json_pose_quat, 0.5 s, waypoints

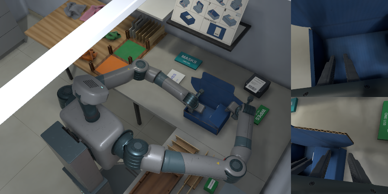R 711 -364 94, 31 42 -85, 7 -90 -42, 50. L 648 -177 19, 41 4 -91, 9 -100 0, 24. Base. Camera -239 -719 1598, 38 45 -81, 67 -73 -8
{"right": {"position": [0.711, -0.364, 0.094], "rotation": [0.219, -0.963, -0.002, -0.160], "gripper": 0.050}, "left": {"position": [0.648, -0.177, 0.019], "rotation": [0.009, -0.977, -0.046, -0.209], "gripper": 0.024}, "base": [0.000, 0.000, 0.000]}

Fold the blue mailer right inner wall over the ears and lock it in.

{"right": {"position": [0.715, -0.337, 0.069], "rotation": [0.150, -0.966, -0.008, -0.210]}, "left": {"position": [0.648, -0.177, 0.010], "rotation": [0.009, -0.977, -0.045, -0.207]}}
